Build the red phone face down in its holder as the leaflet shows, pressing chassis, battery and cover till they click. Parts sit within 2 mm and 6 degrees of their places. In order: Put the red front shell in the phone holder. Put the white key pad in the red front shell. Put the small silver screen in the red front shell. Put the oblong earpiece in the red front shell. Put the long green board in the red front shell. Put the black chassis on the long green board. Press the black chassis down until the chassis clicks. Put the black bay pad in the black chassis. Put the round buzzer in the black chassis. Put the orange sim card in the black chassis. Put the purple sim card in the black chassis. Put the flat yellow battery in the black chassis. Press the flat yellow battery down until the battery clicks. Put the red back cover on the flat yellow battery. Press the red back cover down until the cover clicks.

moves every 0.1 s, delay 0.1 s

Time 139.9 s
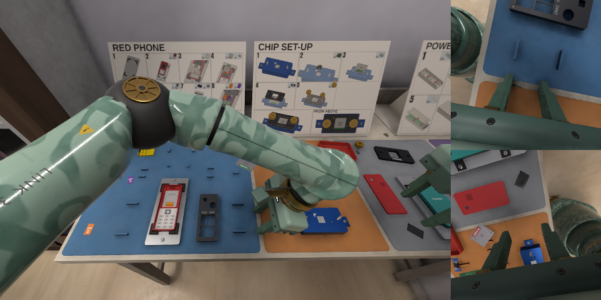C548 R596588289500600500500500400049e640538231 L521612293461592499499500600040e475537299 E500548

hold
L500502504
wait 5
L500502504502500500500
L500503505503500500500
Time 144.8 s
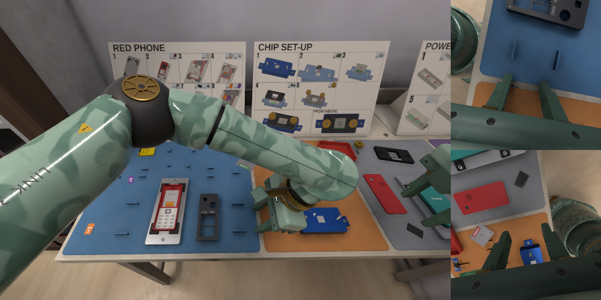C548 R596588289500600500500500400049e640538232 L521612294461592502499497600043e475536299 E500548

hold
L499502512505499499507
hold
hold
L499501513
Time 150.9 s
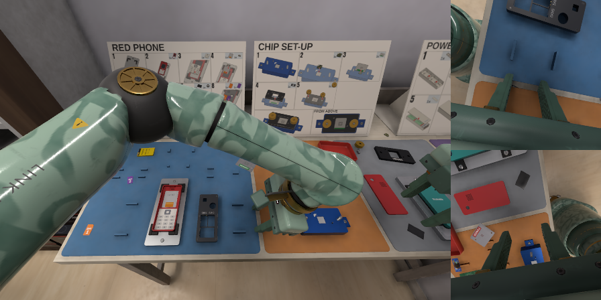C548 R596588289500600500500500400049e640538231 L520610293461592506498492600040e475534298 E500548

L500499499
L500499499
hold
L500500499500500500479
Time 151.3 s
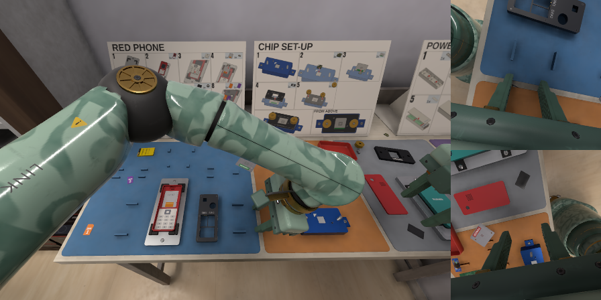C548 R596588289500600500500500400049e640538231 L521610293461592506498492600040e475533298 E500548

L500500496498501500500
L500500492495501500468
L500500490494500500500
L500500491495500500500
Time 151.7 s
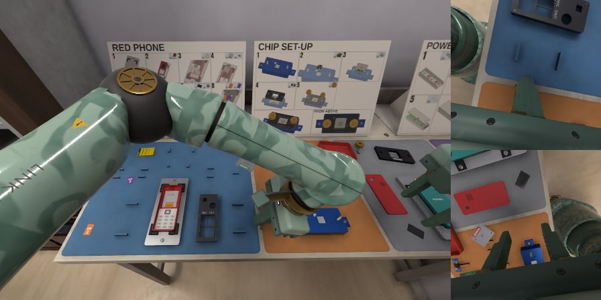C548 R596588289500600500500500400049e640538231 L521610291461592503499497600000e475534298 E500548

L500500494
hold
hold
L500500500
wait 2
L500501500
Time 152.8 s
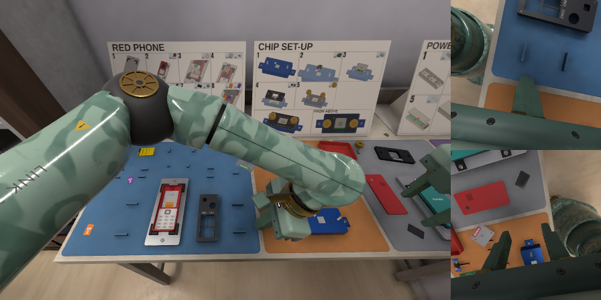C548 R596588289500600500500500400049e640538231 L521611289461592500499500600000e475535298 E500548

L500501500
hold
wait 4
L499502500
L499504500
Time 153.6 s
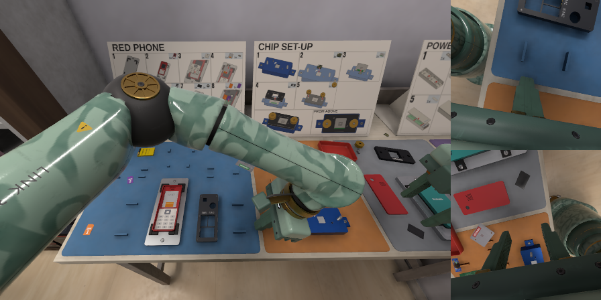C548 R596588289500600500500500400049e640538231 L521611289461592500499500600000e475535298 E500548

L499506499
L499507499
hold
hold
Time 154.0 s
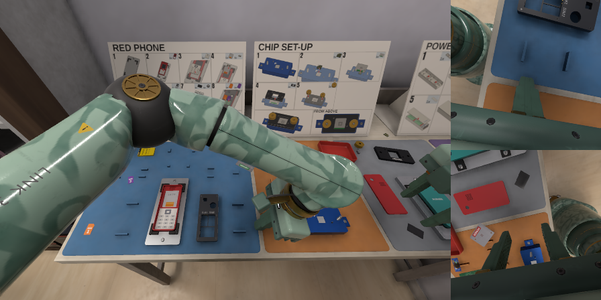C548 R596588289500600500500500400049e640538231 L521612289461592500499500600000e475536298 E500548

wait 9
L498507498
hold
L497507497
L497507496
hold
L497507495
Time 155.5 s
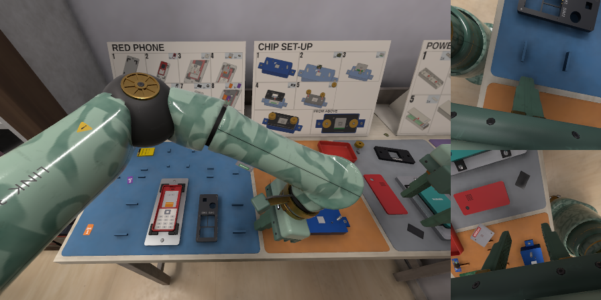C548 R596588289500600500500500400049e640538231 L521612289462592501499499600000e475536298 E500548

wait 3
L496508495
L496509495
hold
L497510495
L496510495
hold
L495510495
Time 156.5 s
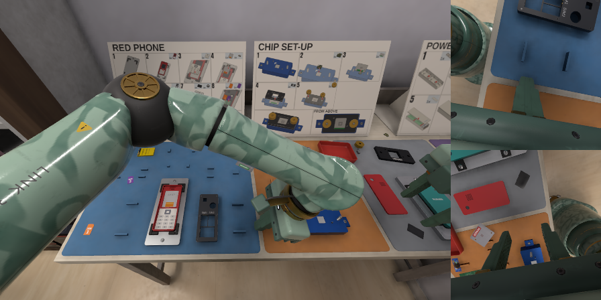C548 R596588289500600500500500400049e640538231 L521612289462592501499498600000e475536298 E500548

hold
L494510494
L493511494
hold
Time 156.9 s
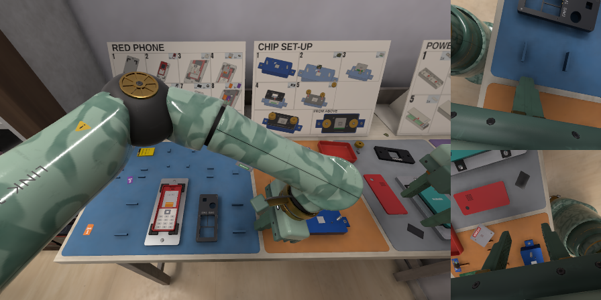C548 R596588289500600500500500400049e640538231 L521612289462593501499498600000e474535298 E500548

hold
hold
R499499500
hold
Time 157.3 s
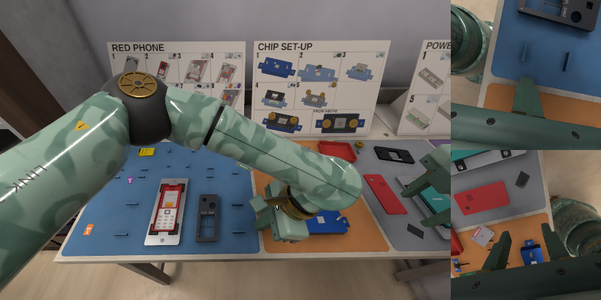C548 R596588289500600500500500400049e640538231 L521612289463593501499498600000e474535298 E500548

hold
hold
hold
hold
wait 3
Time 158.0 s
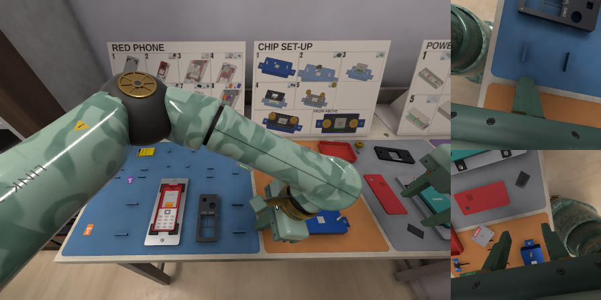C548 R596588289500600500500500400049e640538231 L521612289463593501499498600000e474535298 E500548

hold
hold
hold
hold
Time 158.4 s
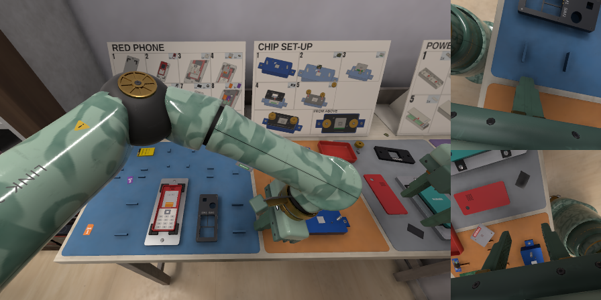C548 R596588289500600500500500400049e640538231 L521612289463593501499498600000e474535298 E500548

hold
hold
hold
hold
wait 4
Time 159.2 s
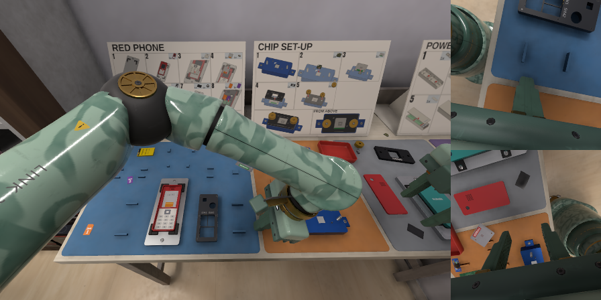C548 R596588289500600500500500400049e640538231 L521612289463593501499498600000e474535298 E500548

hold
L493512495
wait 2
L492511495
hold
L492512495
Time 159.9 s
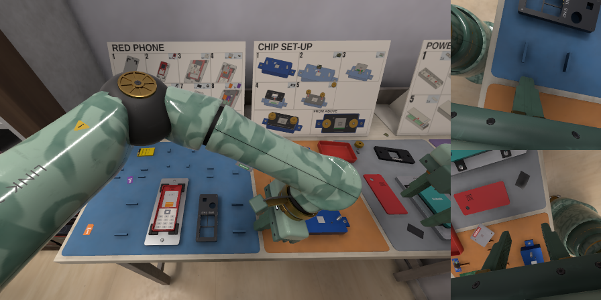C548 R596588289500600500500500400049e640538231 L520612289463593501499498600000e473535299 E500548

hold
hold
hold
hold
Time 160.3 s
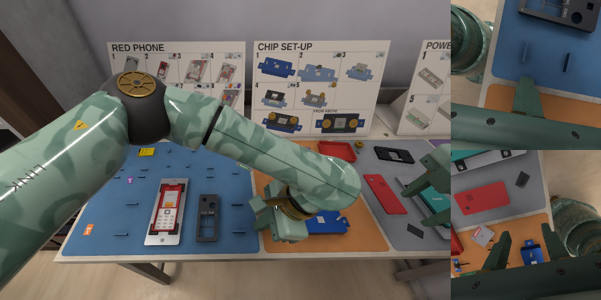C548 R596588289500600500500500400049e640538231 L520612289463593501499498600000e473535299 E500548

hold
hold
hold
hold
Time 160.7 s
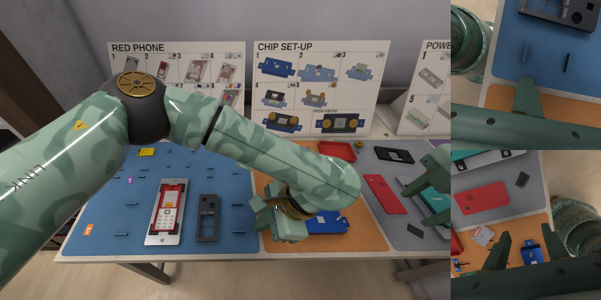C548 R596588289500600500500500400049e640538231 L520612289463593501499498600000e473535299 E500548

hold
hold
hold
hold
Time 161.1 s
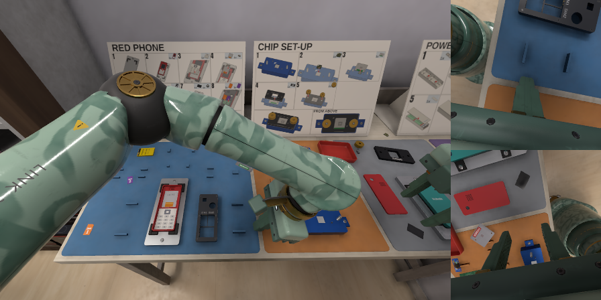C548 R596588289500600500500500400049e640538231 L520612289463593501499498600000e473535299 E500548

hold
L492511496
hold
L492512496
hold
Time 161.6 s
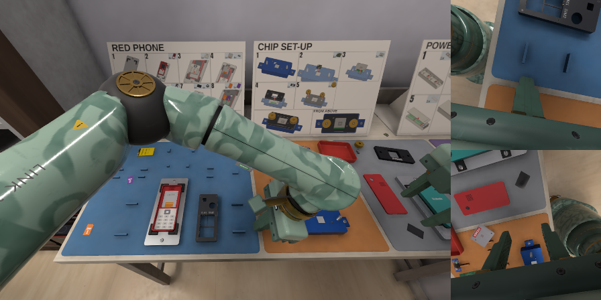C548 R596588289500600500500500400049e639538231 L520612289463593501499498600000e473535299 E500548

L491512496
hold
hold
hold
hold
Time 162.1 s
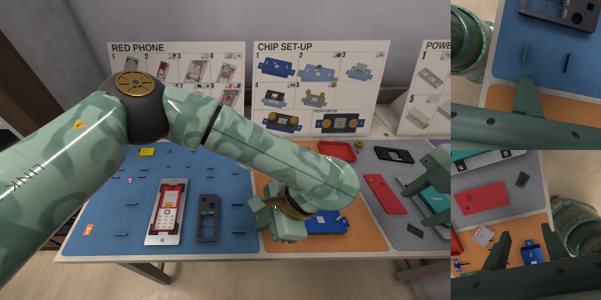C548 R596588289500600500500500400049e639538231 L520612289463593501499498600000e473535299 E500548

hold
hold
hold
hold
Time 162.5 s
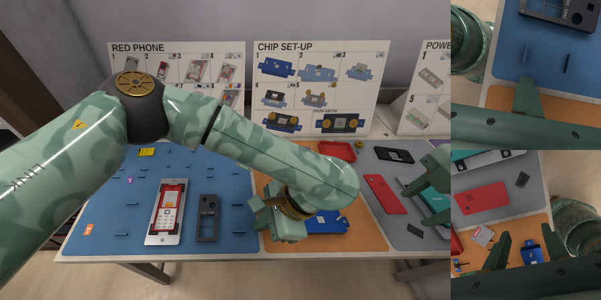C548 R596588289500600500500500400049e639538231 L520612289463593501499498600000e473535299 E500548

hold
hold
hold
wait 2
L493511497
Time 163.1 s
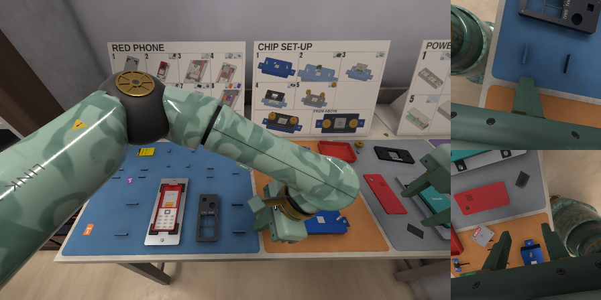C548 R596588289500600500500500400049e640538231 L520612289463593501499498600000e473535299 E500548

L494511498
L495510498
L496509499
L496508499
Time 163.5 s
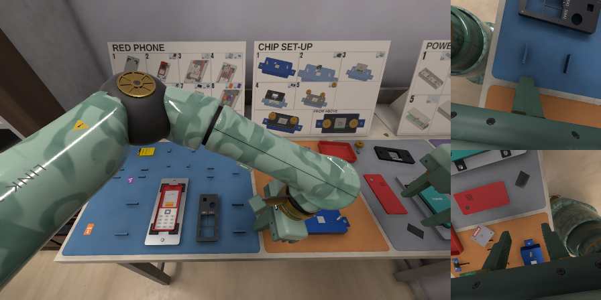C548 R596588289500600500500500400049e640538231 L520612289462593501499499600000e473535299 E500548

L497506500
L497503500
L497501500500500501527
hold
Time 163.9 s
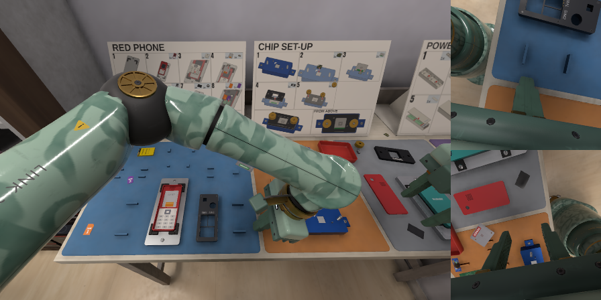C548 R596588289500600500500500400049e640538231 L520611289462592500499500600000e474535298 E500548

hold
hold
hold
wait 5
L500498499499500500500
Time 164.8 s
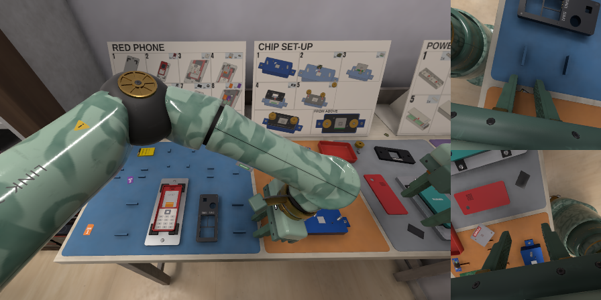C548 R596588289500600500500500400049e640538231 L520612289461592500499500600027e474535298 E500548

L500496499499500500473
L502496502
L504499504
L503500503
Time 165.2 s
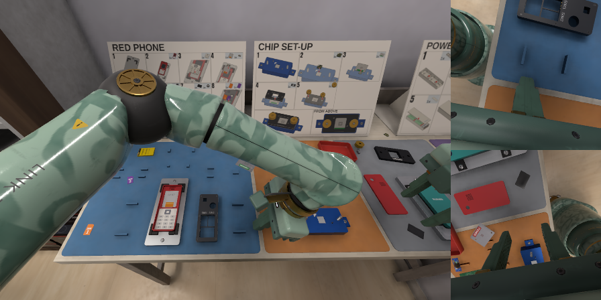C548 R596588289500600500500500400049e640538231 L520610289461592499499501600000e474535298 E500548

hold
L500501500
hold
L500502500
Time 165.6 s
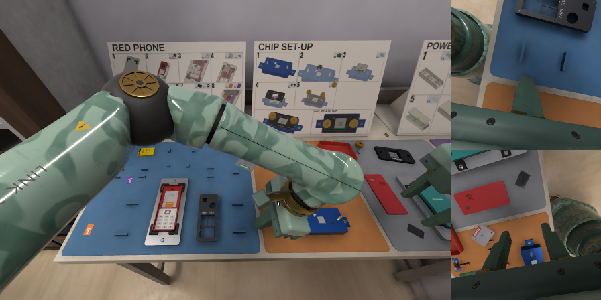C548 R596588289500600500500500400049e640538231 L521611290461592499499501600000e475535298 E500548

L500502500
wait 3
L500501500
L499504500
L499507500
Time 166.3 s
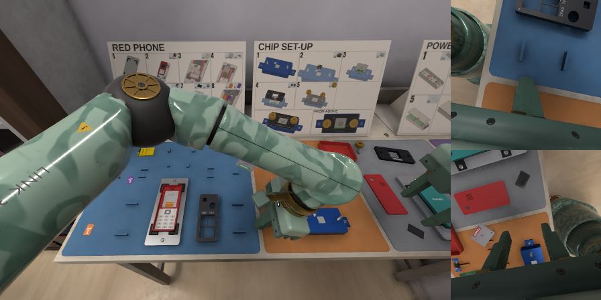C548 R596588289500600500500500400049e640538231 L521611290461592499499501600000e475536298 E500548

L499509500
L499510500
hold
L498511500
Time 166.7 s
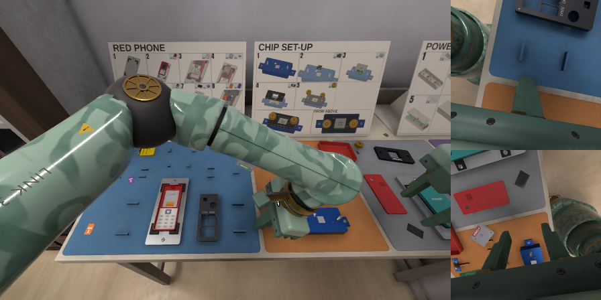C548 R596588289500600500500500400049e640538231 L521612290461592499499500600000e475536298 E500548

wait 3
L498510499
L497511498
L496511497
hold
L495511496
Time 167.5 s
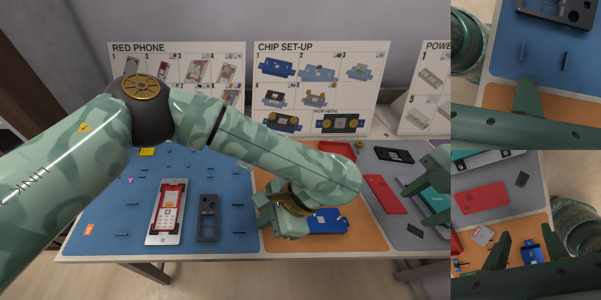C548 R596588289500600500500500400049e640538231 L521612290461592500499500600000e475536298 E500548

L494511495
L494511494
L493511493
hold
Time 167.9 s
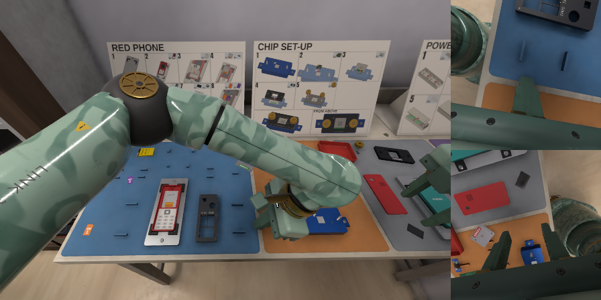C548 R596588289500600500500500400049e640538231 L521612290462592501499499600000e474535298 E500548

L493512493
hold
hold
hold
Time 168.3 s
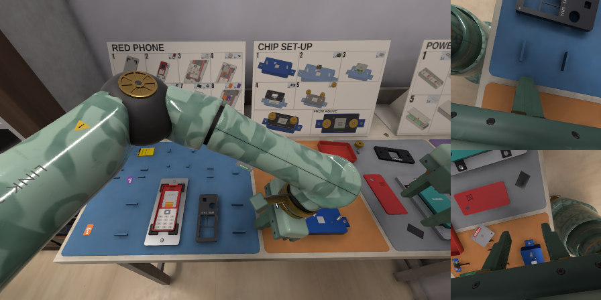C548 R596588289500600500500500400049e640538231 L521612290462593501499498600000e474535298 E500548

L492512493
hold
L492513492
hold
L491512492
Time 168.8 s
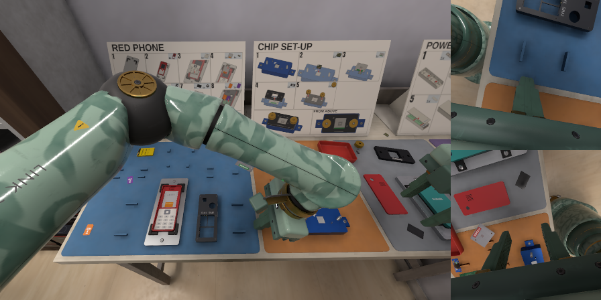C548 R596588289500600500500500400049e640538231 L521612290463593501499498600000e473535298 E500548

hold
hold
L492513492
hold
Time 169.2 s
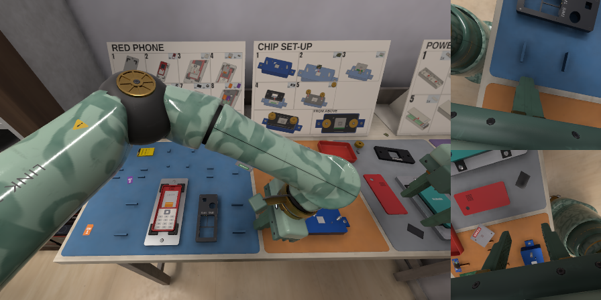C548 R596588289500600500500500400049e639538231 L520611289463593501499498600000e473535299 E500548

L492513493
hold
hold
L492512493
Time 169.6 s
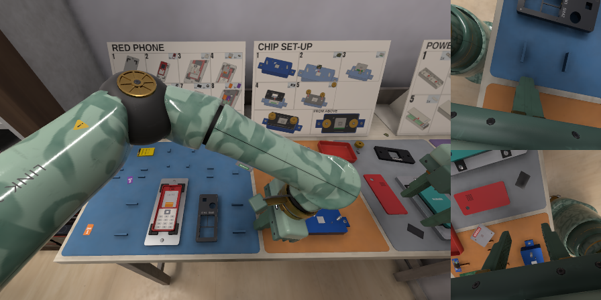C548 R596588289500600500500500400049e640538231 L520612289463593501499498600000e473535298 E500548

hold
hold
L492513493
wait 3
L492512493
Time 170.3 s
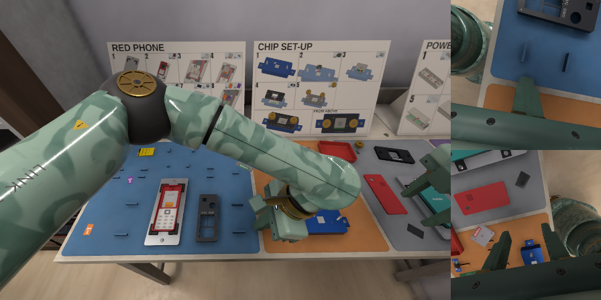C548 R596588289500600500500500400049e640538231 L520612289463593501499498600000e473535298 E500548

hold
hold
L492513493
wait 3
L492512493
hold
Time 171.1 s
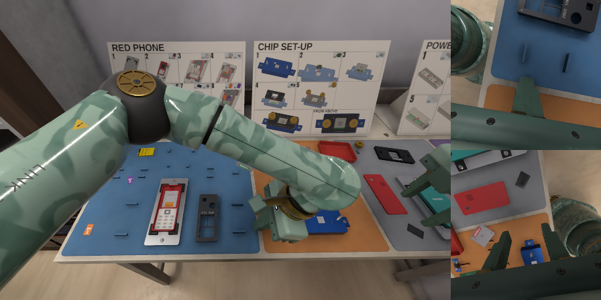C548 R596588289500600500500500400049e640538231 L520612289463593501499498600000e473535299 E500548

L492513492
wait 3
L492512492
hold
hold
L492513493
hold
hold
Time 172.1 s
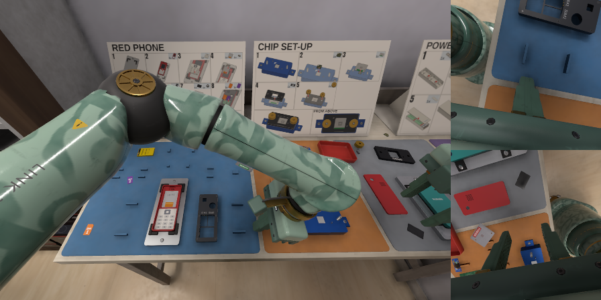C548 R596588289500600500500500400049e640538231 L520612289463593501499498600000e473535299 E500548

hold
L492512493
hold
hold
L492513493
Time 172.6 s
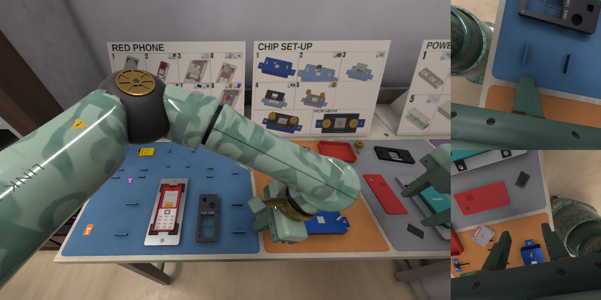C548 R596588289500600500500500400049e640538231 L520611288463593501499498600000e473535299 E500548

hold
hold
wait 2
L492512493
hold
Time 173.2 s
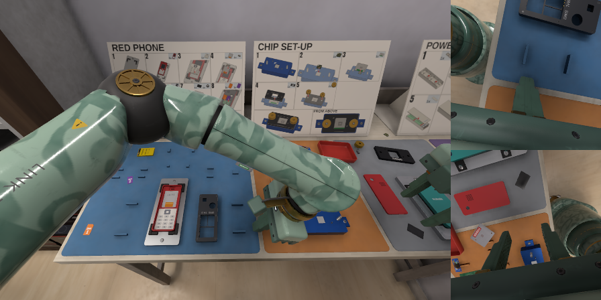C548 R596588289500600500500500400049e640538231 L520612288463593501499498600000e473535299 E500548

hold
hold
L494512495
L496511496
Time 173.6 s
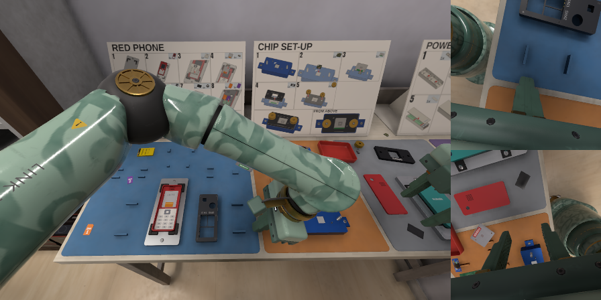C548 R596588289500600500500500400049e640538231 L520612288463593501499498600000e473535299 E500548

L498509497
L499507498
L500503499
L500500499
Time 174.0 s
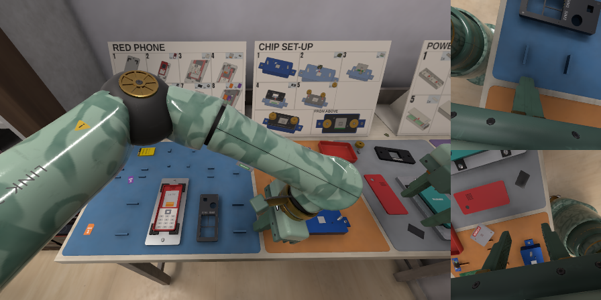C548 R596588289500600500500500400049e640538231 L520611288461592500499500600000e474535298 E500548

L501498499
L502497499500500500527
L501497500
L500499500
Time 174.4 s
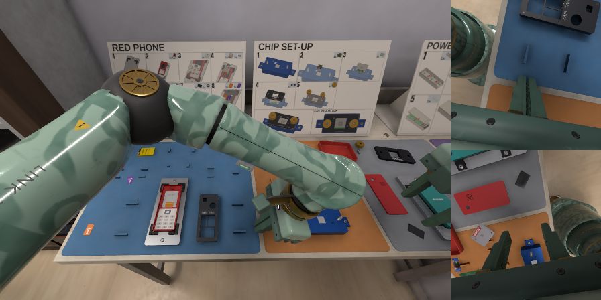C548 R596588289500600500500500400049e640538231 L521610288461592500499500600019e475534298 E500548

hold
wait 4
L500500497499499500500
L501500495e498507501
L501501495499500499500e497511502
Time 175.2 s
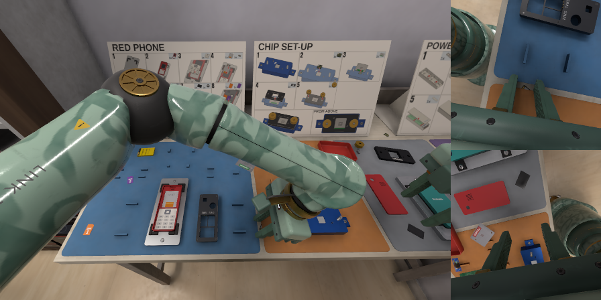C548 R596588289500600500500500400049e640538231 L521610288461592499498501600027e475534298 E500548

L500502497e497510502
L500502498499500500500
hold
L500501499
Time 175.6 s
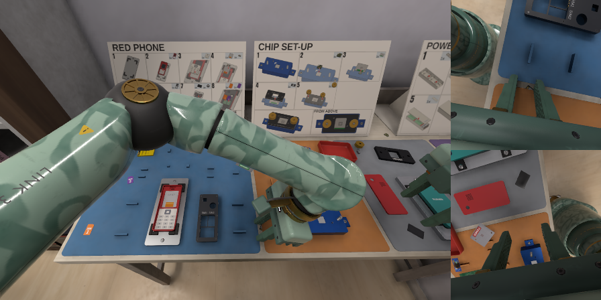C548 R596588289500600500500500400049e640538231 L521611286462592498498502600027e474538298 E500548

hold
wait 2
L499501500
L499504500
L499507500
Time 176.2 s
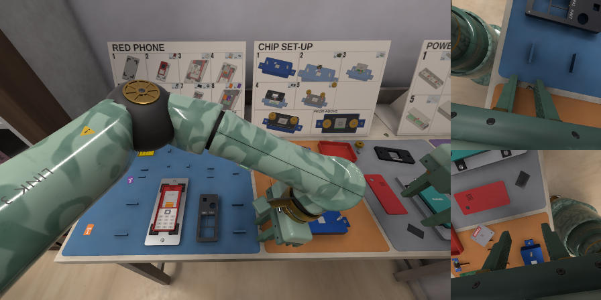C548 R596588289500600500500500400049e640538231 L521611286461592497498502600027e474538298 E500548

L499509500
L499510500
L499511500
hold
